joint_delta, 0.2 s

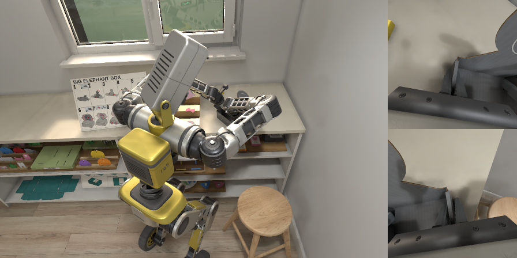R joints 99 18 -124 91 -118 68 106, 553 -130 19, 51 -26 -82, -37 -93 6, 13. L joints 98 11 -125 77 -110 35 63, 605 10 24, 55 -23 -80, -38 -93 0, 6. Torso joints 284. Base. Camera -441 -516 923, 59 45 -67, 57 -82 -5

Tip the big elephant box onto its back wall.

R494494486506467506528500 L498502499499493493499499 T499 B500500500
